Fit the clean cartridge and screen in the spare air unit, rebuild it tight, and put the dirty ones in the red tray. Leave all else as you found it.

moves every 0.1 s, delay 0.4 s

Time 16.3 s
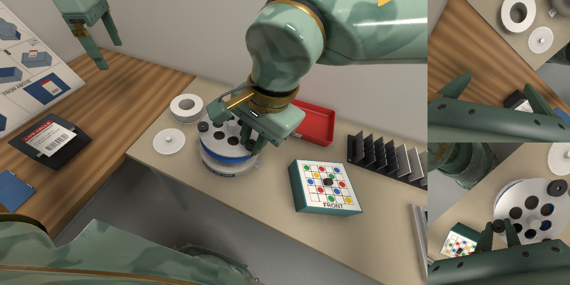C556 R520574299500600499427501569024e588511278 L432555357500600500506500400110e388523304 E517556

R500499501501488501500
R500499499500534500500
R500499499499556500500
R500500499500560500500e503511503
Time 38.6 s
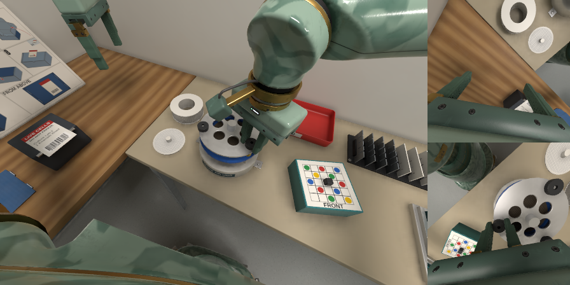C556 R520573298500600500429500571024e588509277 L432555357500600500506500400110e388523304 E517556

R500497500501447500500
R500498500501466500500
hold
R500499500500498500500
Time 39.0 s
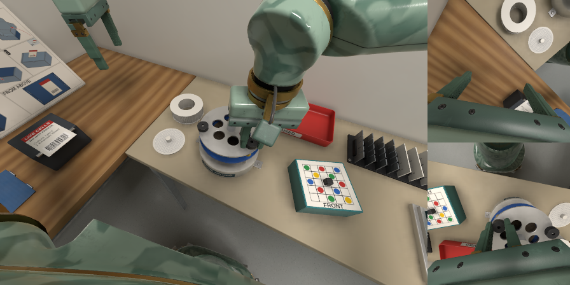C556 R520572298500600500400500505024e587506276 L432555357500600500506500400110e388523304 E517556

hold
hold
R500487500
R501476501500504500500
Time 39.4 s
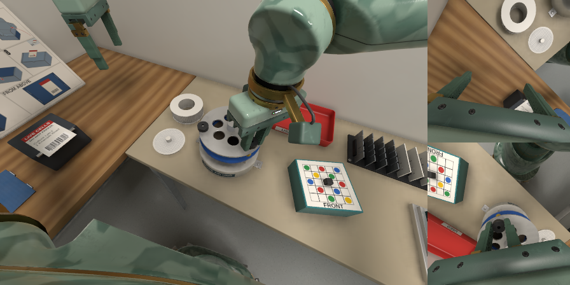C556 R520572298500600500410500456024e587505275 L432555357500600500506500400110e388523304 E517556

R506480503500517500500
R512493505500530500500
R518503509500541500500
R520508511500548500500
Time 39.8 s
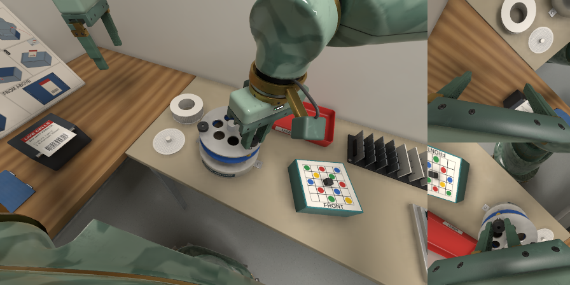C556 R520568299500600500410500456024e587504275 L432555356500600500506500400110e388523304 E517556

R521510511500551500500
R521511511500552500500
R521511511500553500500
R521510511500552500500
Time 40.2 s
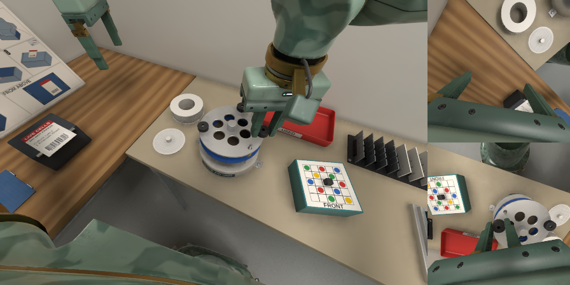C556 R526566302500600500400500503024e590502272 L432555357500600500506500400110e388523304 E517556

R521510511500552500500
R521511511500552500500
R521511511500552500500
R521512511500552500500
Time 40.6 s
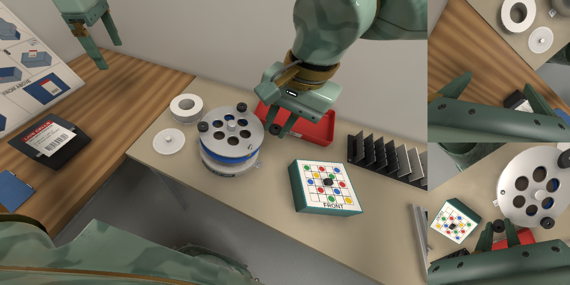C556 R534571307500600500430500572024e596506271 L432555356500600500506500400110e388523304 E517556

R521517510500552500500e512521498
R519524510500548500500e511524499
R515535508500537500500
R509543505500523500500
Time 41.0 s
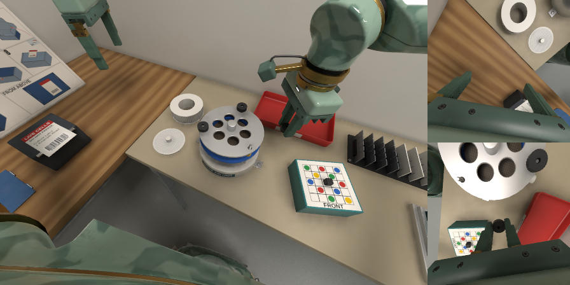C556 R544576312500600500500500600024e601511269 L432555356500600500506500400110e388523304 E517556

R504542502501511500500
R501535501
R500522500
R499513499
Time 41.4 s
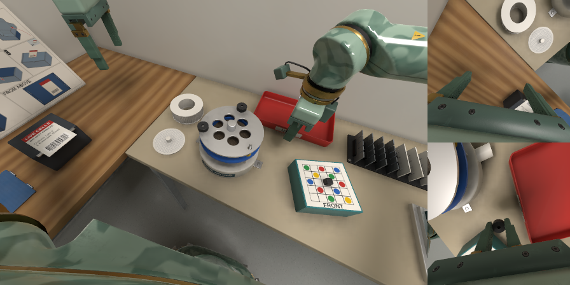C556 R551588315500600500558500582024e605521269 L432555357500600500506500400110e388523304 E517556

R500505499500500500500
R500502499
hold
hold
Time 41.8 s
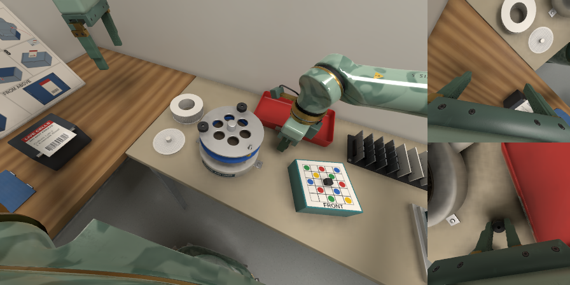C556 R551601316500600501562500578024e606530270 L432555357500600500506500400110e388523304 E517556

R500500500
hold
hold
hold
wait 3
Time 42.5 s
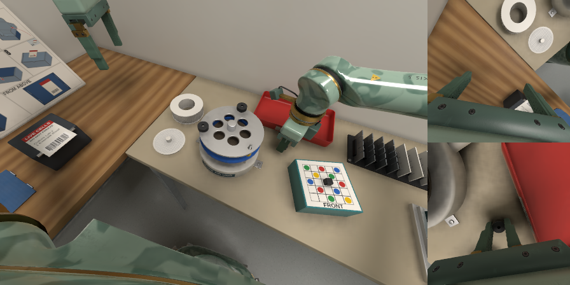C556 R551602316500600500562500578024e606531271 L432555357500600500506500400110e388523305 E517556

hold
R500500500500500500513
hold
R500499499
hold
R500495499
R499483499500502500500
R497468500500507500500
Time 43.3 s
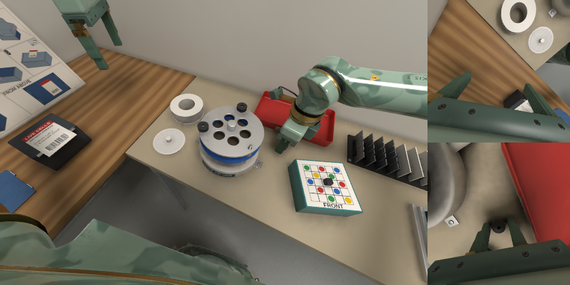C556 R551602316500600500562500578037e606531271 L432555357500600500506500400110e388523304 E517556

R493457501500520500500
R488454503499534500500
R484460505499545500500
R481469506499551501500
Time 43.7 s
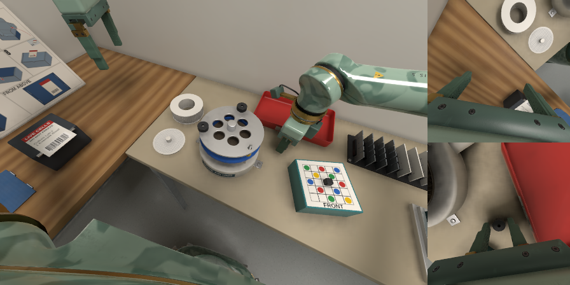C556 R551599316500600500563500577037e606529270 L432555357500600500506500400110e388523304 E517556

R481477506500553501500
R481482506500553500500
R481486506499553500500
R481488506499554500500
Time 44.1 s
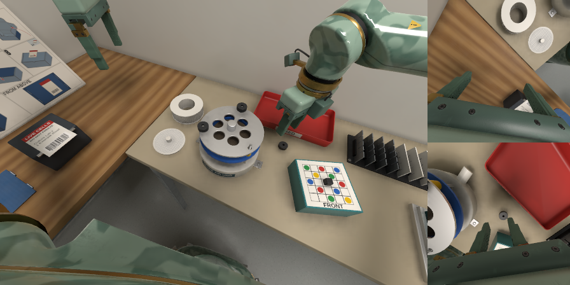C556 R547581318500600500591500542037e603521272 L432555357500600500506500400110e388523304 E517556

R481490506499554500500
R481491506499553500500
R482493506500553500500
R482494507500554500500
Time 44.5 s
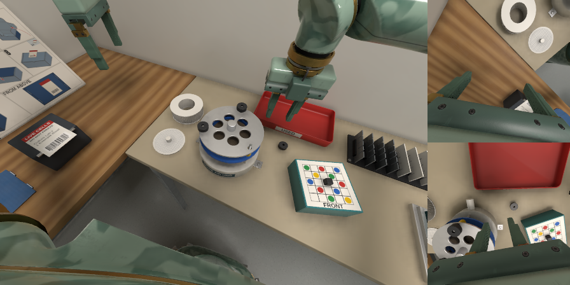C556 R539573321500600500594500465037e596519276 L432555357500600500506500400110e388523304 E517556

R481495506500554500500
R481495506500554500500e482510509
R481495506500554501500
R482495506499550501500
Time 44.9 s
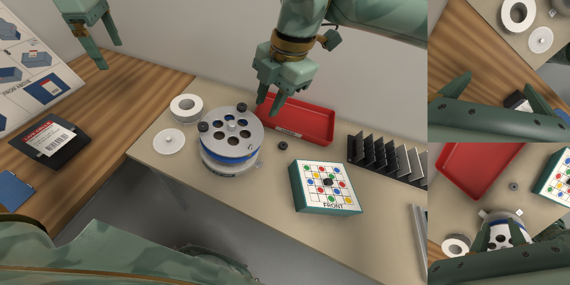C556 R531569323500600500541500409037e588520280 L432555357500600500506500400110e388523304 E517556

R485495505499542500500
R489497503500531500500
R495498501500516500500
R499499500500505500500
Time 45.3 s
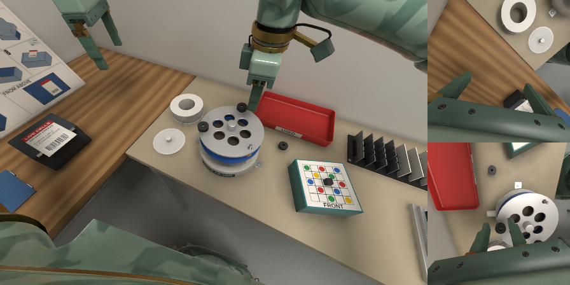C556 R523567327500600501463500407037e580524284 L432555357500600500506500400110e388523304 E517556

hold
hold
R501499499500509500500
R501500498500517500500
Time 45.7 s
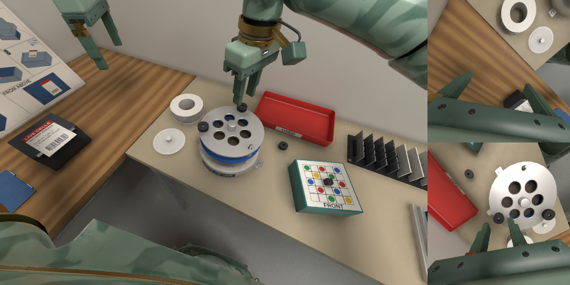C556 R518566328500600500426500433037e575525286 L432555357500600500506500400110e388523304 E517556

R501509498500514500500
R500519499
R500521500
R500517500500500500500
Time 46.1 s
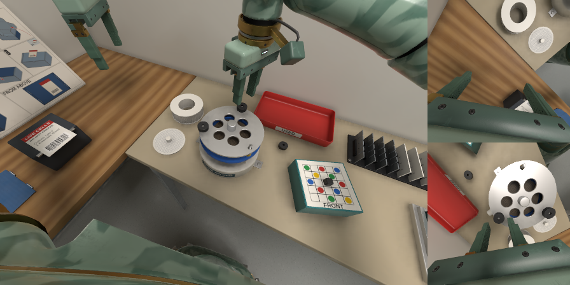C556 R518566328500600500422500438037e575525286 L432555357500600500506500400110e388523304 E517556

R500509499
R500502499500500500472
hold
hold
